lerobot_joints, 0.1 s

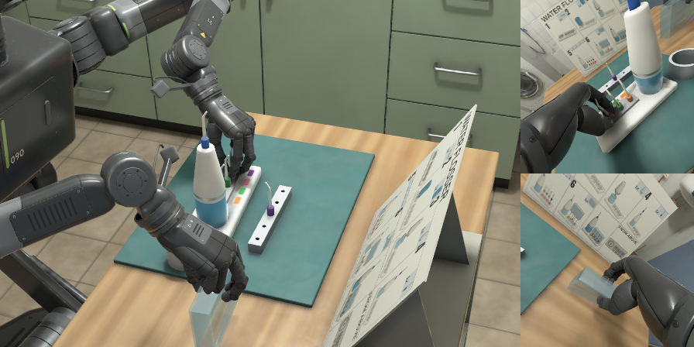R joints 114 44 -91 95 -104 69 -136, 603 -179 107, 0 0 -100, 98 19 0, 28, tips 15 23 124, 24 66 125, 6 67 125, -10 43 56, -22 42 51. L joints 122 60 -107 137 58 -64 85, 444 151 56, 8 -19 -98, -99 9 -10, 5, tips 15 -37 124, 24 -55 125, 6 -58 125, -10 -40 60, -21 -40 54. Torso joints 181. Base. Camera 1083 -901 954, -39 70 -60, 89 46 -4
{"right_j1.pos": 113.5, "right_j2.pos": 44.1, "right_j3.pos": -91.4, "right_j4.pos": 95.3, "right_j5.pos": -104.3, "right_j6.pos": 69.4, "right_j7.pos": -136.1, "right_grip.pos": 29, "right_thumb_x.pos": 15.0, "right_thumb_y.pos": 23.3, "right_thumb_z.pos": 124.2, "right_index_x.pos": 24.1, "right_index_y.pos": 66.4, "right_index_z.pos": 125.1, "right_middle_x.pos": 6.2, "right_middle_y.pos": 66.6, "right_middle_z.pos": 125.3, "right_ring_x.pos": -10.1, "right_ring_y.pos": 43.3, "right_ring_z.pos": 55.6, "right_little_x.pos": -22.1, "right_little_y.pos": 42.2, "right_little_z.pos": 50.6, "left_j1.pos": 121.6, "left_j2.pos": 60.0, "left_j3.pos": -106.7, "left_j4.pos": 137.0, "left_j5.pos": 58.5, "left_j6.pos": -63.5, "left_j7.pos": 84.6, "left_grip.pos": 5, "left_thumb_x.pos": 14.9, "left_thumb_y.pos": -36.8, "left_thumb_z.pos": 123.7, "left_index_x.pos": 24.0, "left_index_y.pos": -55.0, "left_index_z.pos": 125.4, "left_middle_x.pos": 6.4, "left_middle_y.pos": -58.2, "left_middle_z.pos": 125.0, "left_ring_x.pos": -9.6, "left_ring_y.pos": -40.1, "left_ring_z.pos": 60.5, "left_little_x.pos": -20.8, "left_little_y.pos": -40.1, "left_little_z.pos": 54.5, "t1.pos": 180.6, "forward.pos": 0.0, "left.pos": 0.0, "turn_left.pos": 0.0}

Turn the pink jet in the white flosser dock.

{"right_j1.pos": 113.6, "right_j2.pos": 44.1, "right_j3.pos": -91.4, "right_j4.pos": 95.3, "right_j5.pos": -104.2, "right_j6.pos": 69.4, "right_j7.pos": -136.2, "right_grip.pos": 14, "right_thumb_x.pos": 16.3, "right_thumb_y.pos": 38.3, "right_thumb_z.pos": 121.0, "right_index_x.pos": 23.1, "right_index_y.pos": 59.7, "right_index_z.pos": 123.6, "right_middle_x.pos": 5.8, "right_middle_y.pos": 59.2, "right_middle_z.pos": 122.8, "right_ring_x.pos": -10.4, "right_ring_y.pos": 42.7, "right_ring_z.pos": 55.6, "right_little_x.pos": -21.7, "right_little_y.pos": 42.2, "right_little_z.pos": 50.6, "left_j1.pos": 121.2, "left_j2.pos": 56.1, "left_j3.pos": -105.8, "left_j4.pos": 138.3, "left_j5.pos": 56.1, "left_j6.pos": -72.1, "left_j7.pos": 96.5, "left_grip.pos": 0, "left_thumb_x.pos": 16.2, "left_thumb_y.pos": -45.7, "left_thumb_z.pos": 120.8, "left_index_x.pos": 22.6, "left_index_y.pos": -49.7, "left_index_z.pos": 123.4, "left_middle_x.pos": 6.1, "left_middle_y.pos": -52.6, "left_middle_z.pos": 122.6, "left_ring_x.pos": -9.6, "left_ring_y.pos": -41.1, "left_ring_z.pos": 57.5, "left_little_x.pos": -20.8, "left_little_y.pos": -40.1, "left_little_z.pos": 52.5, "t1.pos": 180.6, "forward.pos": 0.1, "left.pos": 0.1, "turn_left.pos": 0.0}
